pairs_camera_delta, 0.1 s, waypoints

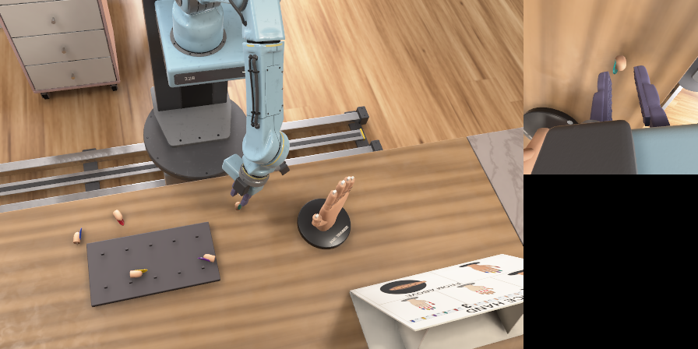R -45 61 1197, -28 63 72, -69 -65 31, 24. Base. Camera 1129, 10 -49 -87

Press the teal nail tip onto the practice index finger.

position x=-1 y=+5 z=+4 rotation rx=+0.3 ry=+0.0 rz=+0.2 grip=+1 | base forward=+0 left=-1 turn_left=+0.0
